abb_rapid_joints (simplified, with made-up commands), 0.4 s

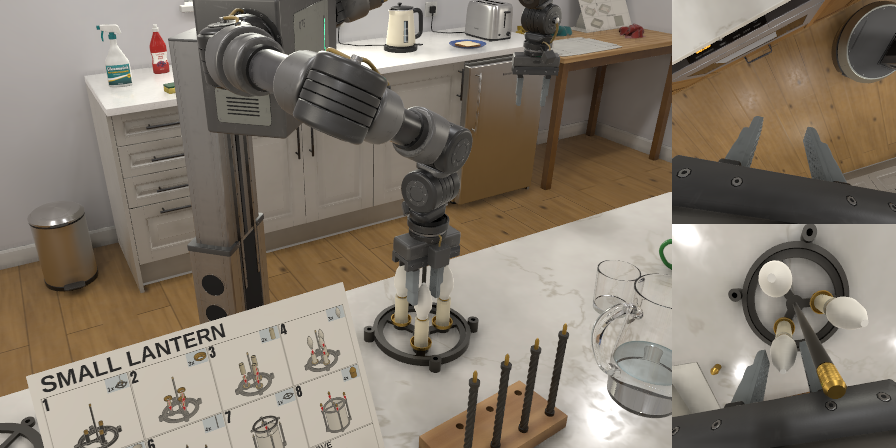R joints 96 47 -124 113 -62 -7 -163, 445 -341 125, -1 -1 -100, 69 72 -1, 38. L joints 109 39 -120 78 -76 18 -136, 589 402 271, 0 0 -100, -99 -13 0, 50. Torso joints 926. Base. Camera 582 -1282 759, -27 84 -46, 96 29 -2
T_ROB_R: MoveAbsJ [96.3,46.6,-123.8,113.1,-61.8,-6.8,-162.9], v10, fine, tool0;
T_ROB_R: g_MoveTo 37.7;
T_ROB_L: MoveAbsJ [109.2,39.5,-120.2,78.2,-75.9,18.0,-135.8], v10, fine, tool0;
T_ROB_L: g_MoveTo 49.7;
Set_torso [926.0];
Set_base [0.0,0.0,0.0];

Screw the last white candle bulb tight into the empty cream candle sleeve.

T_ROB_R: MoveAbsJ [93.0,46.0,-124.1,111.0,-59.7,-8.8,-164.3], v80, fine, tool0;
T_ROB_L: MoveAbsJ [109.3,39.6,-120.2,78.3,-75.9,17.9,-135.8], v10, fine, tool0;
